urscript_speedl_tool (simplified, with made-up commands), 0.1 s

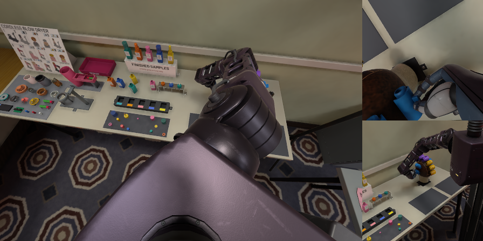R 271 636 489, 98 11 15, -11 99 -7, 0, tips 11 33 104, 19 46 104, 2 45 105, -9 36 47, -18 35 43. Base. Head -51 66. Camera 1552, 0 91 41, 100 0 0

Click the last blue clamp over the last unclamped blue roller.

speedl(in_tool([-0.007, 0.010, -0.039, 0.00, 0.00, 0.00]), a=5)
rq_move(255)
set_thumb([0.000, 0.000, 0.000])
set_index([0.000, 0.000, 0.000])
set_middle([0.000, 0.000, 0.000])
set_ring([0.000, 0.000, 0.000])
set_little([0.000, 0.000, 0.000])
set_base([-0.001, -0.001, -0.01])
set_head([0.00, 0.00])
